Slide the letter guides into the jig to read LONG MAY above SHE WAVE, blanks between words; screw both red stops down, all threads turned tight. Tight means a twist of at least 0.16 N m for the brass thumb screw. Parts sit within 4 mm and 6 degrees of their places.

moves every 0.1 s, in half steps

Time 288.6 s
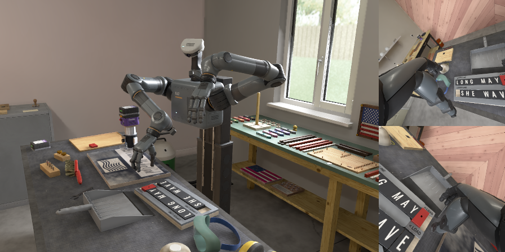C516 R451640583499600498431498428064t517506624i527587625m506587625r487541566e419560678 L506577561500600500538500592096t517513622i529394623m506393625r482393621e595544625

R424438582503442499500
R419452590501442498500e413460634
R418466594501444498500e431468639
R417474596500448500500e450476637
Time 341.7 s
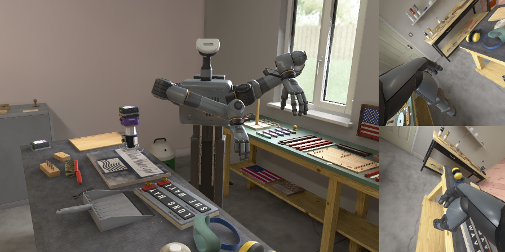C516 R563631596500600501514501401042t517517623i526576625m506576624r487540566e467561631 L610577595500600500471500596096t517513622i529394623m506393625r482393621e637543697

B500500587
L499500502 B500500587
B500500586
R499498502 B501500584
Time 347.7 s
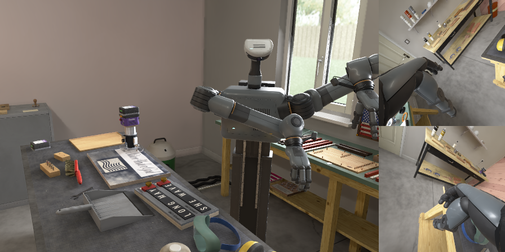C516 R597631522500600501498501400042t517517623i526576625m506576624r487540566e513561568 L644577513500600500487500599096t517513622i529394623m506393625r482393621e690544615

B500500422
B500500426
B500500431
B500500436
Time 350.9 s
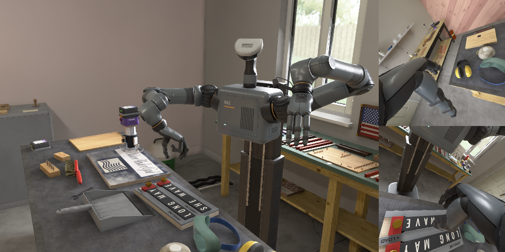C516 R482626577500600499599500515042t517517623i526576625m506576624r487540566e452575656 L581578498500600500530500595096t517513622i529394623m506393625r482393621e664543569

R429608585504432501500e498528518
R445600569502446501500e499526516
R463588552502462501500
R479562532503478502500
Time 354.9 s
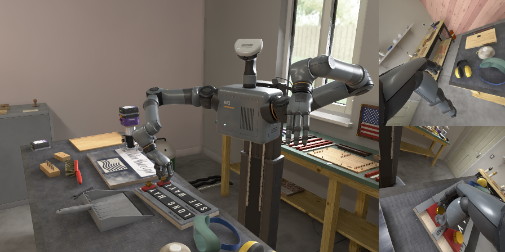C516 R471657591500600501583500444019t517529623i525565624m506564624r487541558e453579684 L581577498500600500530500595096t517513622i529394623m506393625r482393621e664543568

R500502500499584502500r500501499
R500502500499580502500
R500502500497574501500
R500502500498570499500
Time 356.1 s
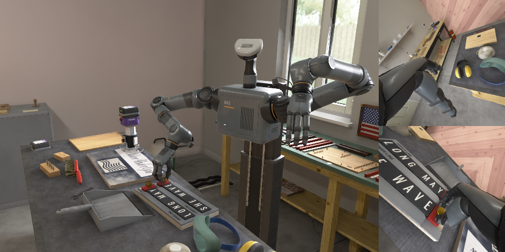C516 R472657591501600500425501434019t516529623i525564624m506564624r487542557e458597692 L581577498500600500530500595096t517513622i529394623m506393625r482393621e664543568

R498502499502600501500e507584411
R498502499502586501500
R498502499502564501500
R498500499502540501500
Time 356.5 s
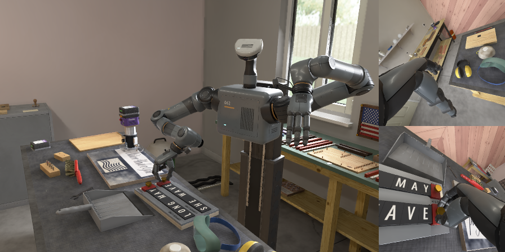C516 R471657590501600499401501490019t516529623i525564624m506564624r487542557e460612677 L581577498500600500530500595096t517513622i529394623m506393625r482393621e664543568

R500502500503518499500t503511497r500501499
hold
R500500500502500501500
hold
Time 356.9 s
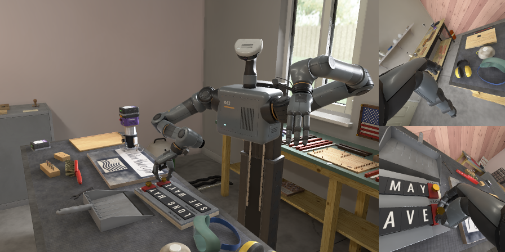C516 R471657590501600500400501498019t517529623i525564624m506564624r486543556e461614675 L581577498500600500530500595096t517513622i529394623m506393625r482393621e664543568

hold
R498502499500498500500t501506498i500497499m500497499 L496506502
R498502499500496500500t500499500i500499500m500499500 L489514505500504500500
R500500500500492500500i500501500m500501500 L471528512500512500500
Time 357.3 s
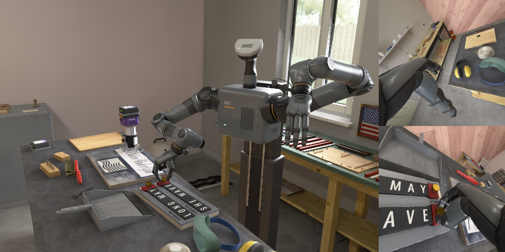C516 R471657590501600500400501496020t517528623i525565624m506564624r486543556e461614675 L580579499500600500531500595096t517513622i529394623m506393625r482393621e664543568

R500500500500488500500t500499500i500502500m500502500 L451540520500520500500
R500502500500476500500t500498500i500503500m500503500 L430554530500528500500
R500502500500460500500t500497500i500503500m500503500 L414564539500534500500
R500500500500432500500t500495500i500504500m500505500r500498504e483440561 L407574542500536500500
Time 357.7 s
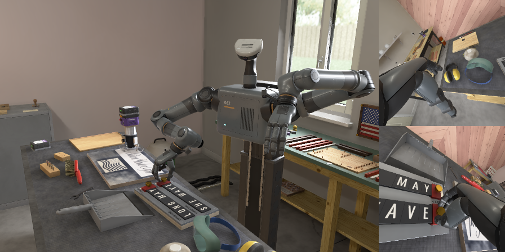C516 R471657590500600500402500478026t517526623i525568624m506567624r486543556e460610680 L566590505500600500549500587096t517513622i529394623m506393625r482393621e661545561

R499500502500406500500i500504500r500497506 L407584542500536500500
R499498502500394500500r500498507 L407592542500536500500
R501498503500392500500r500500506 L407598542500536500500
R502498501499392497500m500501500r500500504 L409600540500536500500
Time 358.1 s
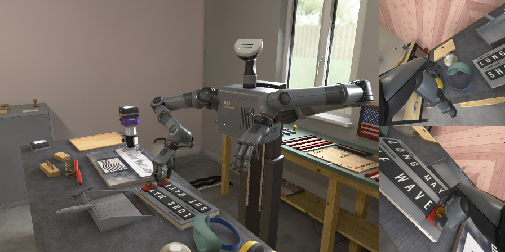C516 R472657591500600501442501419033t517522623i526572624m506571624r487540564e458593696 L546609514501600500571499571096t517513622i529394623m506393625r482393621e652553544

R501500503499392497500 L410602538501536503500
R497498501498406499500r500500501 L420590533499530502500
R497498501498422499500r500500501e492438487 L433574528500526500500e440546453
R497498501498430499500 L442564526500524500500e445542463
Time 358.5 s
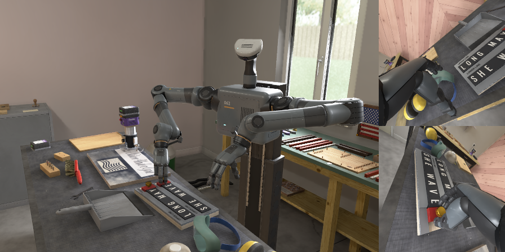C516 R472658591500600501508501400034t517522623i526572624m506572624r487540566e458578698 L529628522501600500585499552096t517513622i529394623m506393625r482393621e638565530

R497498501498432499500 L443558524499522502500
R500498500501432498500 L443558524499522502500
R500498500503432499500 L443554524499522502500
R500500500503422499500 L436558527500524500500
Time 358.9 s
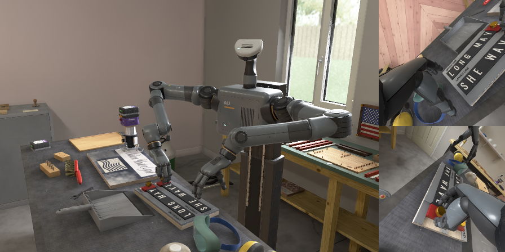C516 R471657591500600500554500416034t517522623i526572624m506572624r487540567e455574692 L516640527500600500593500537096t517513622i529394623m506393625r482393621e626575524

R500498500500406500500 L428562532500528500500
R501498498499396497500 L432558529500526500500
R499498497501392498500e485534411 L447550522499522502500
R500500500503392499500 L467536514499514502500
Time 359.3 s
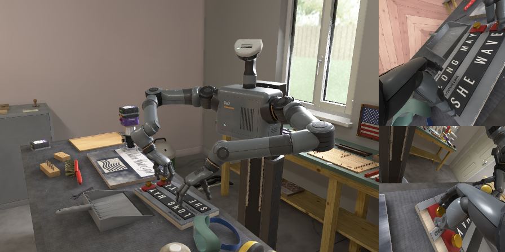C516 R471657591500600499596499474034t517522623i526572624m506572624r487540567e452581677 L502653534501600500598499519096t517513622i529394623m506393625r482393621e612585521

R502498501502392501500 L486524507
R502500501502390501500e502520410 L496518502502502501500
R498498499502390501500e506504408 L500518500
R498500499503390502500 L500520500
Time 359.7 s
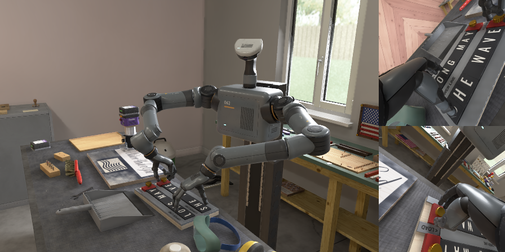C516 R471657591502600499586499551034t517522623i526572624m506572624r487540567e452584659 L500658535500600500599500516096t517513622i529394623m506393625r482393621e610588521

R498500499502392504500e511496433 L500520500
R500500500501390503500e511476440 L502512501
R499498497501390503500e511460447
R499500497501392503500e508456462 L503508499
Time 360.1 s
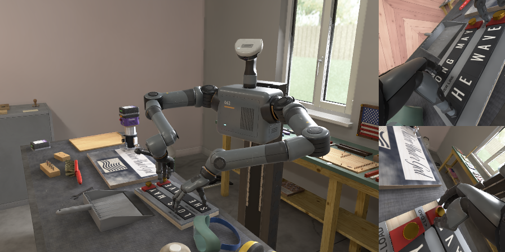C516 R471657591501600499523500597034t517522623i526572624m506572624r487540567e454580646 L500659535499600500599501516096t517513622i529394623m506392624r482393621e610589521

R499500497501392503500e509450472 Le500504500
R498500499502408501500e506460484
R498500499502434501500
R500502500500464500500
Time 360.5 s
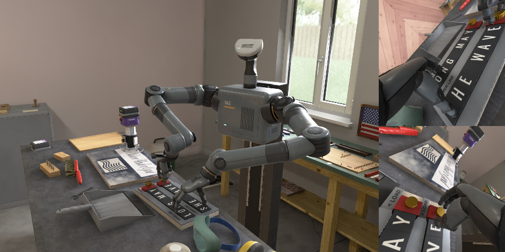C516 R471657591501600501459500591034t517522623i526572624m506572624r487540567e455572643 L500660535499600500599501516096t517513622i529394623m506393624r482393621e610590521

R500500500500486500500
R498500499 Lm500500501
hold
Lm500500501
hold
Rt500503500i500498500m500498500
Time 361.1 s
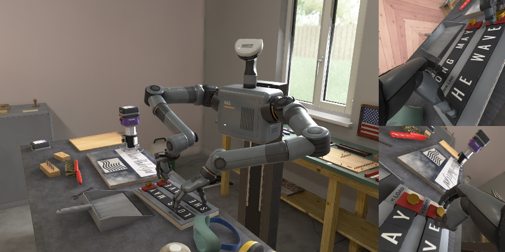C516 R471657591501600501453500588034t517522623i526572624m506572624r487540567e455572643 L500659535498600500599502516096t517513622i529394623m506393625r482393621e610590521

Rt500508500i499492500m500492500
Rt500501500i500500501m500500501
Rt500505499i500498499m500498499r500500499
Rt500503500i500496500m500496500r500500501
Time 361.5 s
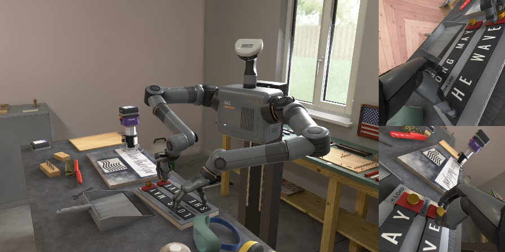C516 R471657591501600500453500588026t517526623i525569625m506569624r487540566e455572643 L500659535498600500599502516096t517513622i529394623m506393625r482393621e610590521

Rm500495500r500500501
Rt500497501m500496501
Rt500501500i500499500m500500499r500500499
Rt501507498i500498499m500498499r500500497
Rt501513497i500495498m500496498
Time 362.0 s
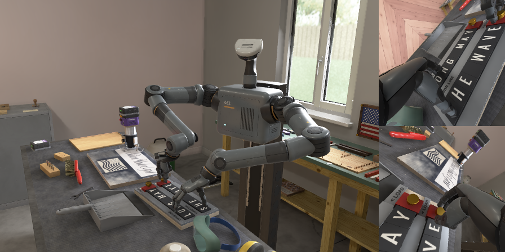C516 R471657591501600500453500588022t517527624i525565625m506565624r487540567e455572643 L500659535498600500599502516096t517513622i529394623m506393625r482393621e610590521

R499502497500504500500i500494498m500495498r500500497
R498500499500520500500t501512497i499493498m500494498r500500497 L502510501
R497500501500544500500t501511497r500500497 L500512500
R497502501500574500500r500500497e501506498 Le494506501
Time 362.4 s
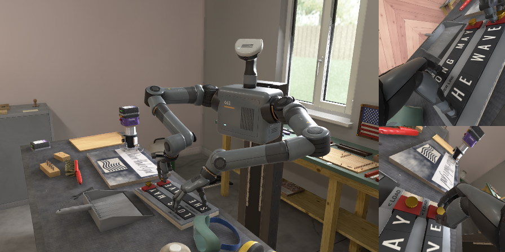C516 R471657591500600500468500595019t517529623i525564624m506564624r487540562e455573643 L500659535498600500599502516096t517513622i529394623m506393625r482393621e610590521

R497502501500596500500t501509498i500495499m500496499r500500497 L502514501
R497502501498606499500t501511497i500494498m500495498
R497502501499608497500r500501497e491506528
R499502502501608498500t502511497
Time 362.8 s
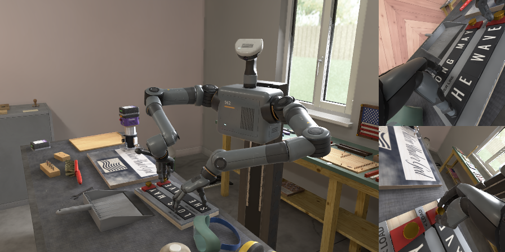C516 R471657591500600500542500591019t516529623i525564624m506564624r487541559e454575646 L500660535498600499599502516096t517513622i529394623m506393625r482393621e610590522

R500500500500606500500t502512497
R499502502500608500500r500501499e487496563
R499502502498608499500
R500500500499608497500e493482579
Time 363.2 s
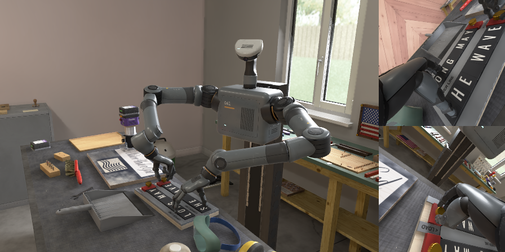C516 R471657591500600500594500533019t516528623i525564624m506563624r487542557e451574659 L500660535497600499599503516096t517513622i529394623m506393624r482393621e610590521

R500502500501608498500 Lm500499501
R500502500500608500500
R500502500500606500500e510468586
R499502502500604500500
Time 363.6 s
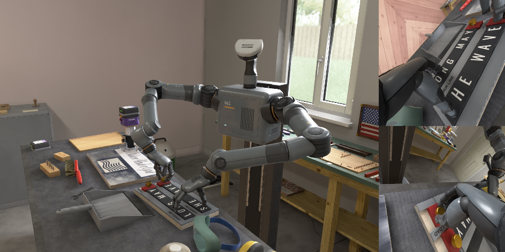C516 R471657591500600501589500455019t516529623i525564624m506563624r487542557e452569676 L500660535498600499599503516096t517513622i529394623m506393625r482393621e610590522

R497502501499598502500e517460557 Lm500499500
R498502499497578501500
R498502499498558499500
R498502499500548500500
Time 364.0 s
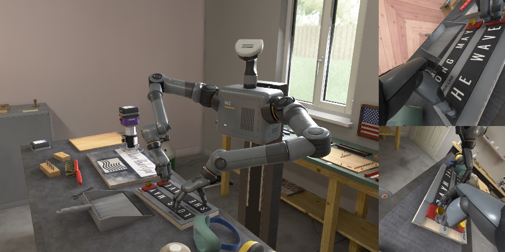C516 R471657591500600500548500412018t516529623i525565624m506564624r487542557e455562686 L500660535498600499599502516096t517513622i529394623m506392624r482393621e610590522

R498502499500546500500t502507498i500495499m500496499r500501500e507496519 Lm500500501
R500502500500548500500t502508498
R501502498500554500500t502510498i499494499m500495499
R501502498500558500500t502511497m500494498
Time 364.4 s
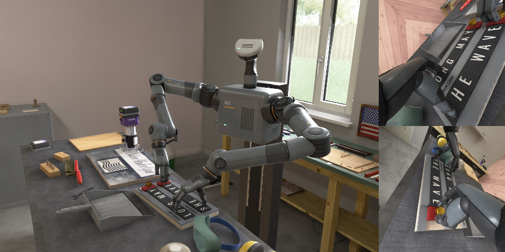C516 R472657591500600501514501401019t517529623i525564624m506564624r486543557e456565691 L500660535498600500599502516096t517513622i529394623m506393624r482393621e610590522

R500502500498562499500t502512497
R499504497500576500500
R499504497500594500500t502511497i499493498
R499502497499606502500e480548458 Lt501499500
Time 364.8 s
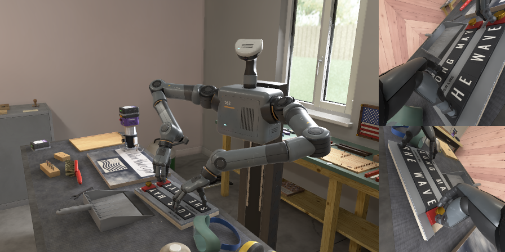C516 R472657591501600501469501405018t516529623i525564625m506564624r486543557e455573693 L500660535498600499599502516096t517513622i529394623m506393625r482393621e610590522

R498502496499610502500
R498502496500610500500
R498502496502612501500e485556399
R497502498503610499500
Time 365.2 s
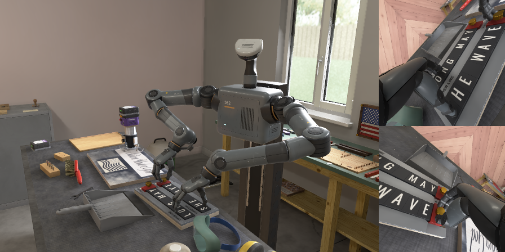C516 R471657590501600499406501466018t516529623i525564624m506564624r486543557e452585676 L500660535498600499599502516096t517513622i529394623m506393624r482393621e610590522

R497502498503608499500
R498502499503590499500e509544425
R498502499504564501500
R498502499504536501500 Lt500499500m500500501
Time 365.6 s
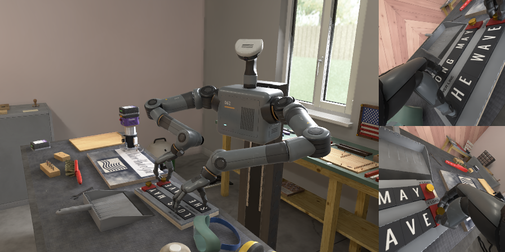C516 R471657590501600499403501525018t516529623i525564624m506564624r486543557e453593662 L500660535498600499599503516096t517513622i529394623m506393624r482393621e610590522

Lt500498500
Rt503511497i500495498m500495498
Rt503508498i500497499m500497499 Lt500497501
Lt500497501
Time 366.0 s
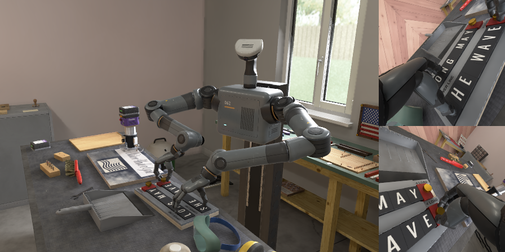C516 R471657590501600500406501535019t517529623i525564624m506563624r486543557e453595660 L500660535498600499599503516096t517511622i529394623m506393625r482393621e610590522

R499502497500500500500t501508498i500496499 Lt500496501
hold
R498502499 Lt500497501
hold
Rt501507499 Lt500498500
Rt500503500i500498500m500498500
R498502499500496500500t500499500i500501500m500501500 Lt500499500
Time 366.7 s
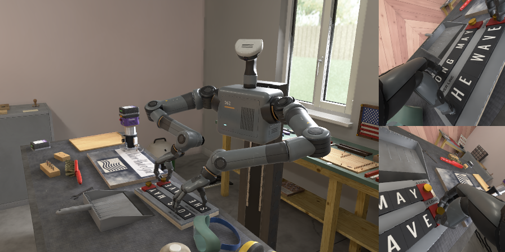C516 R471657590500600500406500535019t517529623i525565624m506564624r486543557e453595660 L500660535498600499599502516096t517509622i529394623m506393625r482393621e610590522

R498502499500492500500i500501500 Lm500501500
R498502499501490498500t500498500i500502500m500502500
R498502499501480498500t500498500i500502500m500502500
R498502499500466500500t500496500i500504500m500504500
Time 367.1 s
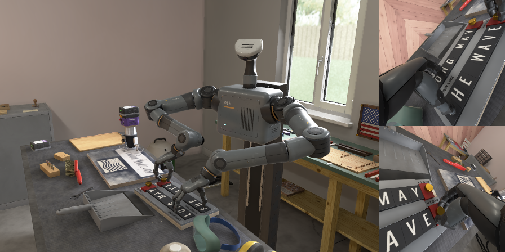C516 R471657590501600500404501527024t517527623i525567625m506566624r486543557e453593662 L500660535498600500599502516096t517509622i529394623m506393624r482393621e610590521

R498502499500442500500t500496500i500504500m500505500r500498504 L503512499501500496500
R498502499500414500500t500496500m500505500r500497506e492454567 Lm500501501
R498500499500396500500i500502500m500503500r500498507
R500498500498392499500r500499505 Lm500501502
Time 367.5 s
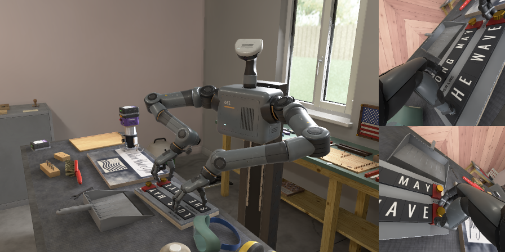C516 R471658590500600501405501470033t517522623i526571625m506572624r487540563e452585674 L500660535498600499599502516096t517509622i529394623m506393624r482393621e610590522

R499500502498392499500r500500504
R499500502498392499500e520438585
R499502502500392500500 L501514498
R497502501501396498500 Lt501499500
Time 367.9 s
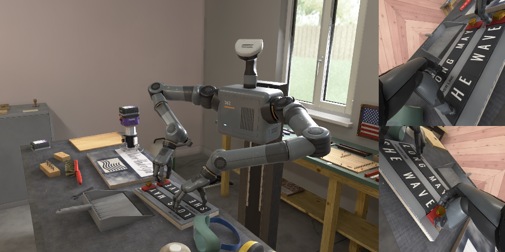C516 R472657591500600501455501411034t517522623i526572625m506572624r487540566e455574691 L500660535498600499599503516096t517509622i529394623m506393625r482393621e610590521

R496500499499408497500
R495498497498428496500
R495500497499440497500
R497502498500444500500e496448463 Lm500501500
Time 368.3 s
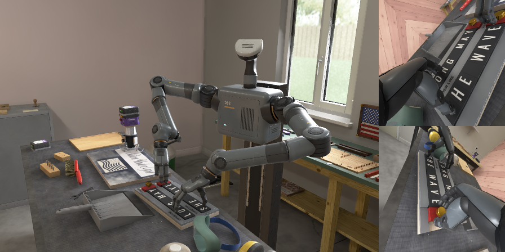C516 R472657591501600500506500400034t517522623i526572625m506572624r487540566e456566692 L500660535498600499599503516096t518509622i529394623m506393625r482393621e610590521

R497500498500448500500
R492500497500454500500e496462459 Lt500499500
R497502498502456501500e495492475
R500502500503456499500
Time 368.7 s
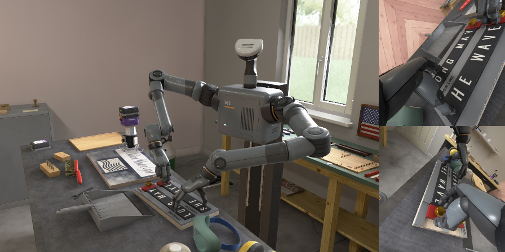C516 R471658591500600500545500411034t517522623i526572625m506572624r487540566e455558684 L500660535498600499599502516096t518509622i529394623m506393624r482393621e610590521

R500500500501454498500
R500502500501438498500
R498502499500418500500
R499500497501402498500e485530435
